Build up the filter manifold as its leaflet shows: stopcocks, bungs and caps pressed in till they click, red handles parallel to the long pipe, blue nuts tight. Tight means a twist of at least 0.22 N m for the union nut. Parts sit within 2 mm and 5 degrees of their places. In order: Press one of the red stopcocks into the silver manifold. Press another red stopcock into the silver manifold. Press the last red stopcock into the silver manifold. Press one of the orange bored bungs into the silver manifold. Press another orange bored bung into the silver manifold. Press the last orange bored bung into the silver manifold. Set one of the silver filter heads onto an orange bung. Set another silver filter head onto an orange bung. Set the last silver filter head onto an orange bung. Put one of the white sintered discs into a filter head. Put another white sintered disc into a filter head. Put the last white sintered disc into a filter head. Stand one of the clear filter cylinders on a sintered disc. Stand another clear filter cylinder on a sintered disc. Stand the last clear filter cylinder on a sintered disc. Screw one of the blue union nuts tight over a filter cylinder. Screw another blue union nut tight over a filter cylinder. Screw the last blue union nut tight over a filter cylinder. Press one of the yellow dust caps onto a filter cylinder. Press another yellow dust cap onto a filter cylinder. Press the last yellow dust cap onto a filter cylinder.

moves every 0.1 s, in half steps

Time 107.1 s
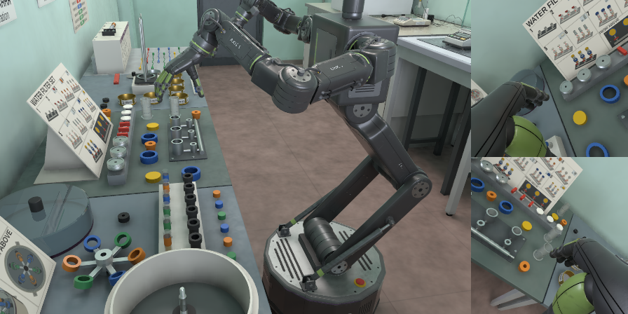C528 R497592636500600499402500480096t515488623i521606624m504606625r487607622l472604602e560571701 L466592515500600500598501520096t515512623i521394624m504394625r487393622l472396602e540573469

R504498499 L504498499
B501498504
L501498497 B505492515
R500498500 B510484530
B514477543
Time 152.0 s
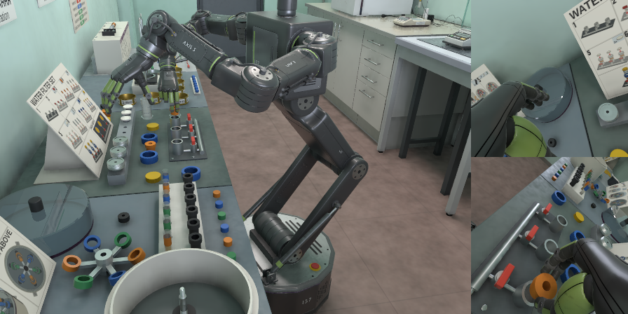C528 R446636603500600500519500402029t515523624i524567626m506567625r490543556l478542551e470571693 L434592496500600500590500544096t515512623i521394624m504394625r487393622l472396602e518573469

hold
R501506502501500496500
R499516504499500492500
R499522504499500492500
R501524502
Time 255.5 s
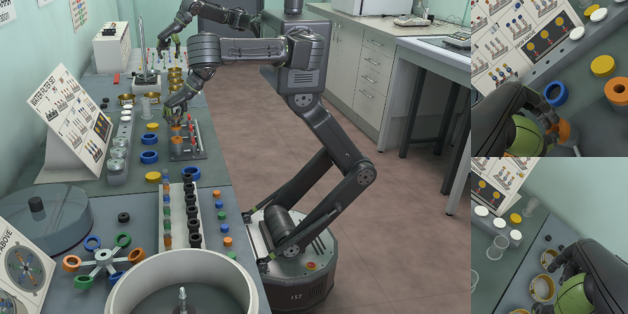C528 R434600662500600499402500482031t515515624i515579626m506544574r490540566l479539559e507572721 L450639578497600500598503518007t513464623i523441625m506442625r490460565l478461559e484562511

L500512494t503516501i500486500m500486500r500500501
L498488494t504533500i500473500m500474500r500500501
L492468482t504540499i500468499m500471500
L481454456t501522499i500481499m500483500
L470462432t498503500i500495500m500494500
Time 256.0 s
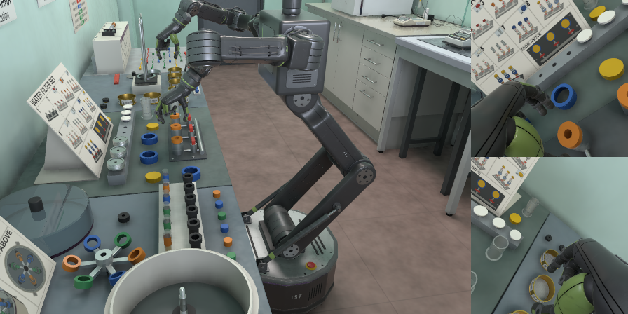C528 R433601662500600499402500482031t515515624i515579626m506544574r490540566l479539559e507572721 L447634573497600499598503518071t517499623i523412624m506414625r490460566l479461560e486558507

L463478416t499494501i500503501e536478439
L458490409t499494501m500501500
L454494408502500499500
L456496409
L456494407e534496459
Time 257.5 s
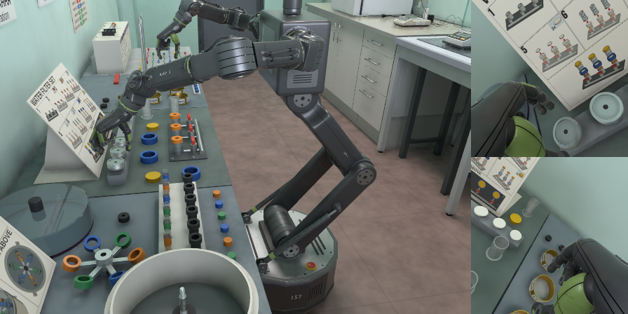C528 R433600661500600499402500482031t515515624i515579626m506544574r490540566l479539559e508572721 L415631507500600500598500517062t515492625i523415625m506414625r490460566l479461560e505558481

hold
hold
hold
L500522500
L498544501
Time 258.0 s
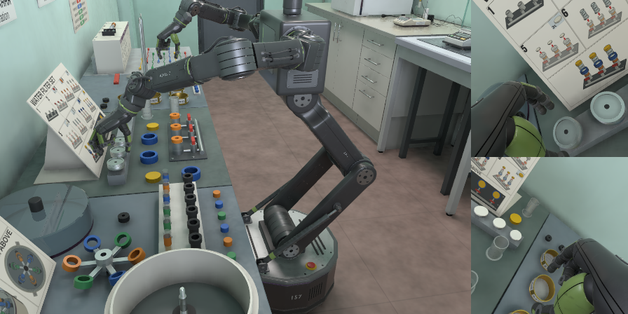C528 R434600662500600499402500482031t515515624i515579626m506544574r490540566l479539559e508572721 L414633507500600500598500518062t515492625i523415625m506414625r490460566l479461560e505559481

L500550500
L502542499e490518508
L504524499
L503506501
hold
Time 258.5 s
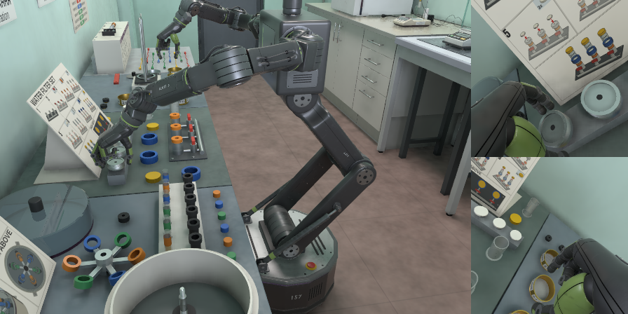C528 R433600662500600499402500482031t515515624i515579626m506544574r490540566l479539559e508572721 L414642507500600500598500518062t515492625i523415625m506414625r490460566l479461560e503564483

hold
Lt500496500i500505500m500505500
hold
Lm500505500
Lt500496500i500505500m500505500
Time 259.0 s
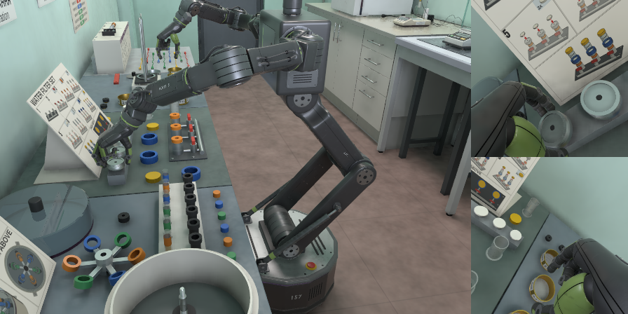C528 R433600662500600499402500482031t515515624i515579626m506544574r490540566l479539559e508572721 L414642507500600500598500518054t516488625i523419625m506419625r490460566l479461560e503564483

Li500505500m500505500
Lt499496500i500505500m500505500
Lt499496500i500502500m500505500
Lt500499500i500501500m500501500
L504498499t501492499i500504499m500503499r500500499l500500499
Lt501483497i499509499m500507498r500500497l500500497
L504494499t502478496i499511498m500510497l501500497
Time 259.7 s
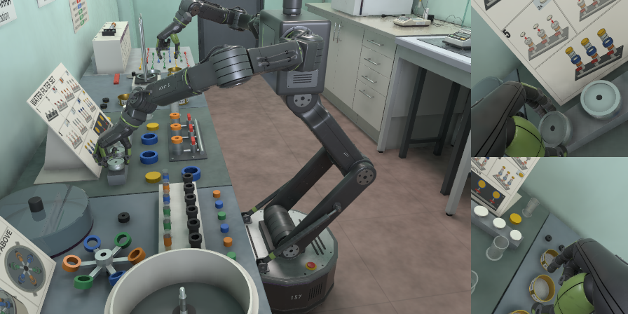C528 R433600662500600499402500482031t515515624i515579626m506544574r490540566l479539559e508572721 L414642507500600500598500518046t515484625i524423625m506423625r490460566l479461559e503564483

L502476499i499511498m500510497r500500497
L502452499t501479496i499514498m500512497r500500497l501499497
L503428503
L510418509500498500500r500500497e509458497
L534436533500494500500t502478495r500500497l500500498
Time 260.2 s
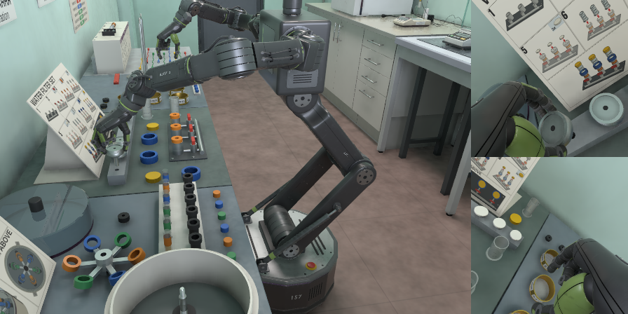C528 R434600661500600499402500482031t515515624i515579626m506544574r490540566l479539559e508572721 L415629508500600500598500518044t515483624i524424626m507425625r490460561l479460554e506557481

L557464556500490500500
L568482570499488498500
L571490571499486498500r500499498l500499498
L572492573500486500500e493482511
L572492573500488500500e488482515
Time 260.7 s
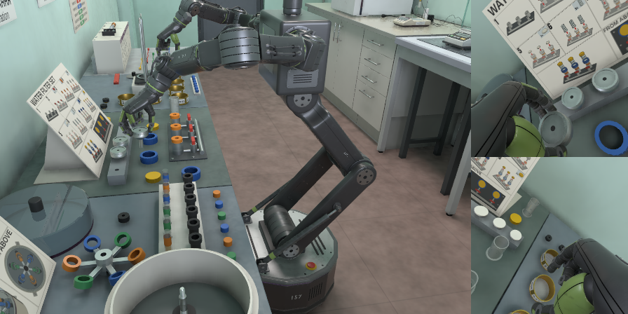C528 R433600662500600499402500482031t515515624i515579626m506544574r490540566l479539559e508572721 L432623526499600500596501530044t515484624i524424626m507425625r490460557l479459552e508551481

L572492575499488498500r499499499l500499499e480484522
L572492575501488497500e472486531
L569492571501488497500
L565494566499488498500r500498499
L549506549500490500500
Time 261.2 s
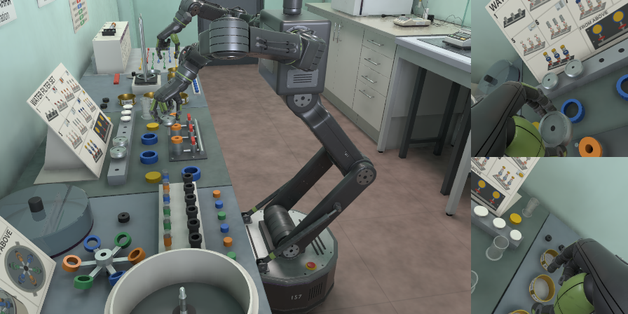C528 R433600662500600499402500482031t515515624i515579626m506544574r490540566l479539559e508572721 L449622544500600500592500539044t515484624i524424626m507425625r490459556l478458551e500548488

L529514528
L514510510
L507502502499500498500
hold
hold
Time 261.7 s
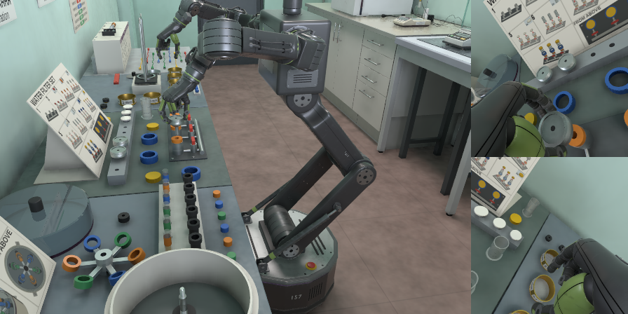C528 R433600661500600499402500482031t515515624i515579626m506544574r490540566l479539559e508572721 L455624550500600499590500543044t515484624i524425626m507425625r490457556l478458551e497549492

L499508498
L499520498501500502500
L501524497
L501522497e494508506
L502512499
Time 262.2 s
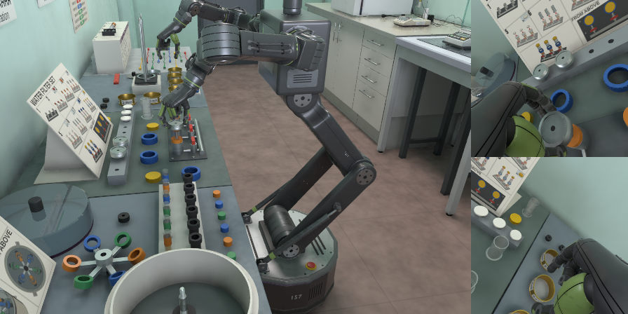C528 R433600662500600499402500482031t515515624i515579626m506544574r490540566l479539559e508572721 L454629550499600500590501543044t515484624i524425626m507425625r490457556l478458551e496552492

hold
Lt503477495
hold
L501500497
L501510497
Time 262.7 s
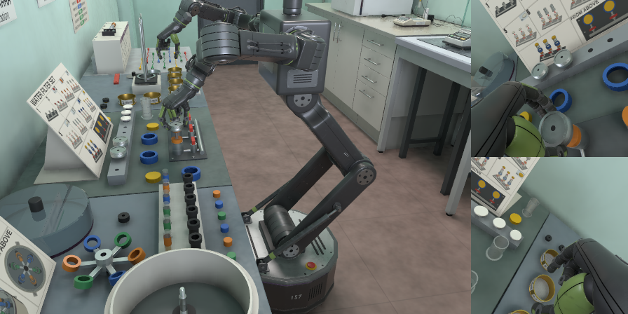C528 R433600662500600499402500482031t515515624i515579626m506544574r490540566l479539559e508572721 L454630550499600500590501543044t516484624i524424626m507425625r490457556l478458551e496552492

L501522497
L502526499
L504524499
hold
L502502499
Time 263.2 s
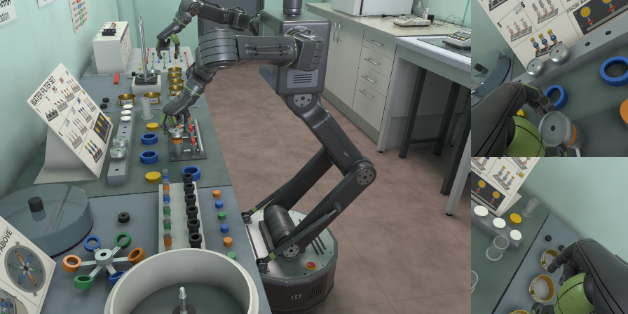C528 R433600662500600499402500482031t515515624i515579626m506544574r490540566l479539559e508572721 L454635550499600500590501543044t516484624i524424626m507425625r490457556l478458551e495556493

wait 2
Lt501483497i498509498m500508498
Lt500494500i499503500m500503500
Lt500501500i500499500m500499500
Lt500503500i501497500m500497500
L504502499t500504500i501495500m500495500
Lt500508500i500490500m500490500r500502504l500501504
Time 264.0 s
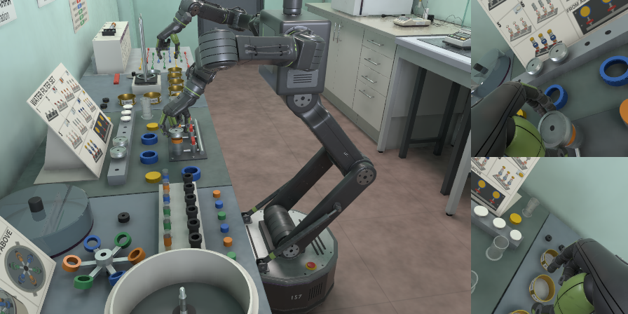C528 R433601662500600499402500482031t515515624i515579626m506544574r490540566l479539559e508572721 L454636550499600500590501543052t516488624i524420626m507421625r490457556l478458551e495556493

Lt500506500i500493500m500492500r500501504l500501503
Lt499503500i499496500m500495500r500502507l501502506
Lm500499500l500501503
Lr500500504
Lr500500502l500500502
Lr500500502
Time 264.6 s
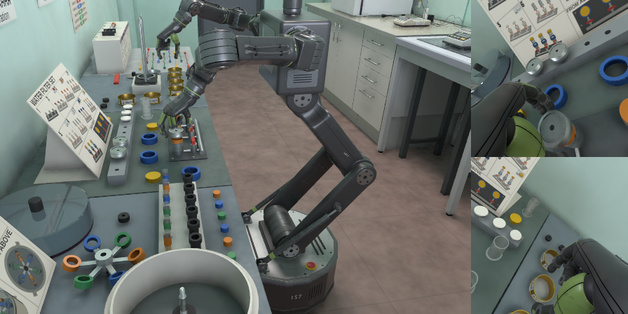C528 R433600662500600499402500482031t515515624i515579626m506544574r490540566l479539559e508572721 L454636550499600500590501543063t515492624i524414626m507414625r490459564l478460557e495556493

L501492497r500500502
L499472498r500500502l501500502
L494454494
L464460476500506500500e518474485
L431478460500512500500e521482480
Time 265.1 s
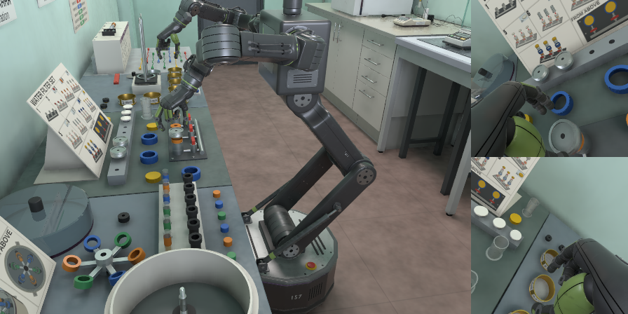C528 R434600662500600499402500482031t515515624i515579626m506544574r490540566l479539559e508572721 L451629548499600499591501541063t515492624i524414626m507414625r490459566l479461559e497552491

L414492451502516499500e517498482
R501498497 L409498451502516499500e511508483
L406500448501516502500e501512496
L408502449501516502500e496510501
L413502450501516502500e490514508
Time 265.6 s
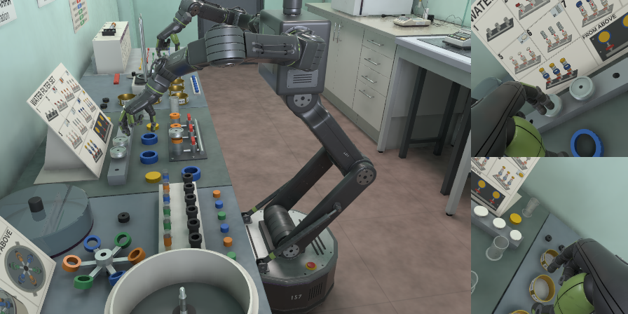C528 R433601662500600499402500482031t515515624i515579626m506544574r490540566l479539559e508572721 L425628534500600500596500527063t515492624i524414626m507414625r490459566l479461560e499553488

L419502454499516503500e487518511
L440508466501512502500e487520511
L463516479501506502500e489518510
L486512490
hold
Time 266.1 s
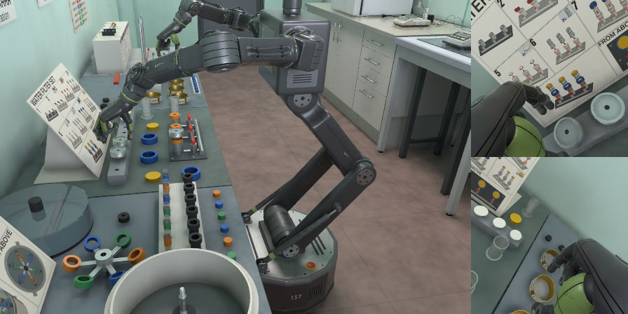C528 R433601662500600499402500482031t515515624i515579626m506544574r490540566l479539559e508572721 L411631527500600500598500518063t515492624i524414626m507414625r490459566l479461560e496557491

L502498499
hold
L502502499
L502522499
L500542500
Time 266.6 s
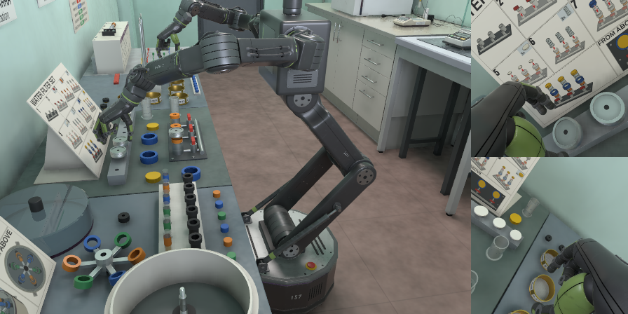C528 R434600662500600499402500482031t515515624i515579626m506544574r490540566l479539559e508572721 L411633527500600500598500518063t515492624i524414626m507414625r490459566l479461560e496558491

L502550499
L502544499
L504524499
L504506499
hold
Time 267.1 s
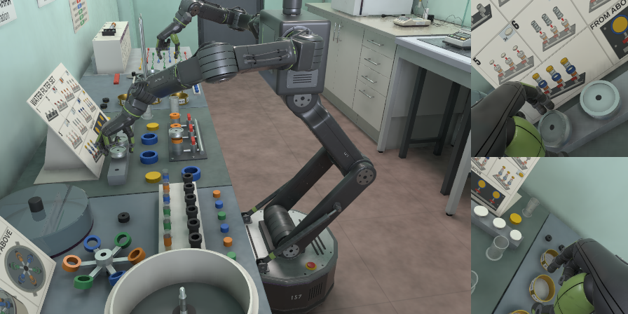C528 R433601662500600499402500482031t515515624i515579626m506544574r490540566l479539559e508572721 L411642527500600500598500518063t515492624i524414626m507414625r490459566l479461560e494564492

hold
Lt500495500i500504500m500505500
hold
Lm500505500
Lt500496500i500504500m500505500
Lt500496500i500504500m500505500
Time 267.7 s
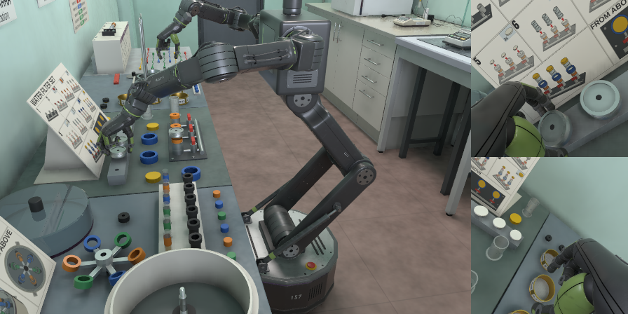C528 R433601662500600499402500482031t515515624i515579626m506544574r490540566l479539559e508572721 L411642527500600500598500518053t515487625i523419626m507420625r490459566l479461560e494564492

Lt500496500i500505500m500505500
Lt500496500i500505500m500499500
Lt500501500i500502500m500499500
Lt500493499i500504499m500504499r500500499l500500499
Lt501484498i499508499m500509498r500500497l500500497
